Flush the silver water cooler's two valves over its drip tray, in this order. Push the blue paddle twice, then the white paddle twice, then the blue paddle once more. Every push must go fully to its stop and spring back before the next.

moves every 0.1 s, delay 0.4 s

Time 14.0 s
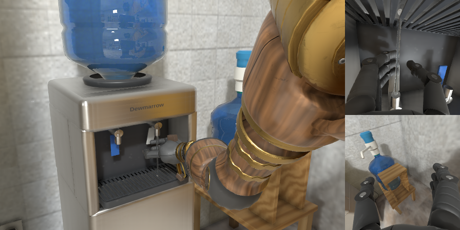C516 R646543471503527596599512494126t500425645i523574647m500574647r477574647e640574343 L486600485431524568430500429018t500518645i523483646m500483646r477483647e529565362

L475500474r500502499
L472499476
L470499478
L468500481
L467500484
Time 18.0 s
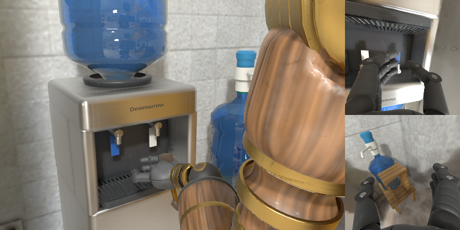C516 R646543471503527596599512494126t500425645i523574647m500574647r477574647e640574343 L480596441431524568430500429020t500519645i523482647m500482647r477482647e518584316

Lt500528500i500475500m500475500r500472500
Lt500530499i500472499m500472499r500472499
Lt500521499i500481499m500481499r500482499
Lt500512499i500489499m500489499r500490499
Lt500506500
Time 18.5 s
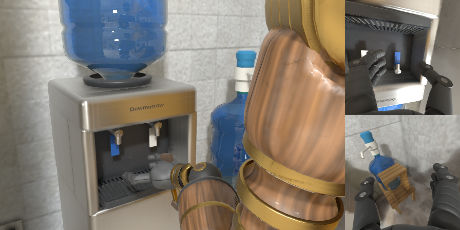C516 R646543471503527596599512494126t500425645i523574647m500574647r477574647e640574343 L480597441431524568430500429091t500554646i523446647m500446647r477445648e518584316

Lt500503500i500499500m500499500
hold
hold
hold
hold
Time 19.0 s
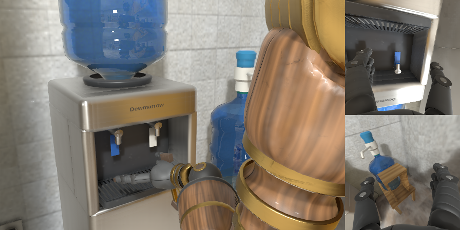C516 R646543471503527596599512494126t500425645i523574647m500574647r477574647e640574343 L480596442431524568430500429126t500576645i523426646m500426646r477426647e518584316

hold
hold
hold
hold
hold
